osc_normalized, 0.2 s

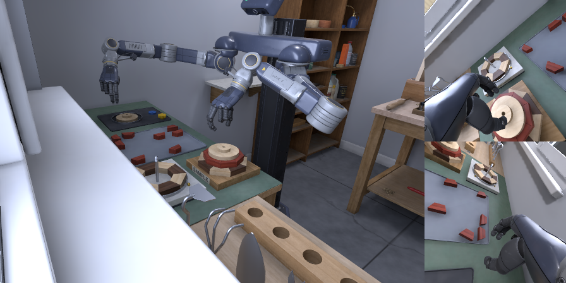R 619 -310 175, 1 0 -100, 41 91 0, 44, tips 15 17 124, 24 76 125, 7 76 125, -10 40 66, -22 39 59. L 409 189 175, 0 0 -100, -100 0 0, 52, tips 15 -14 124, 24 -80 125, 7 -80 125, -10 -40 66, -22 -39 60. Base. Camera 987 905 533, -55 -72 -42, -81 59 4

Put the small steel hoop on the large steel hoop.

[0.000, -0.001, -0.006, 0.000, 0.000, 0.000, 0.09, 0.000, 0.000, 0.000, 0.000, 0.006, 0.000, 0.000, 0.000, 0.000, 0.000, 0.000, 0.000, 0.000, 0.000, 0.000, 0.001, -0.007, 0.001, 0.000, 0.000, 0.000, -0.04, -0.001, -0.012, -0.001, 0.000, 0.016, 0.000, 0.000, 0.013, 0.000, 0.000, 0.000, 0.000, 0.000, 0.000, 0.000, 0.000, 0.000, 0.000]
